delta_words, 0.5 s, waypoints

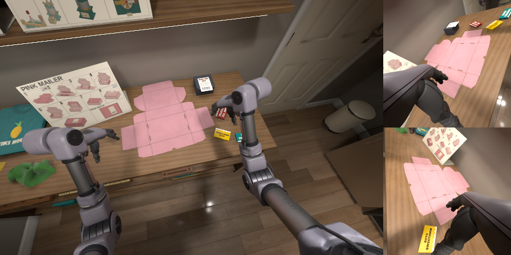R 152 585 358, 12 98 -16, -77 20 61, 96, tips 15 -12 123, 26 105 124, 5 106 125, -16 106 122, -40 102 103. L -358 585 206, -1 98 -20, -30 -20 -93, 96, tips 15 12 123, 26 -105 124, 5 -106 125, -16 -106 122, -40 -102 103. Base. Head -17 62. Camera 1641, 0 89 46, 100 0 0

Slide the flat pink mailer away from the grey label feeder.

R down 108t500500500i500500500 L down 108 B500500500
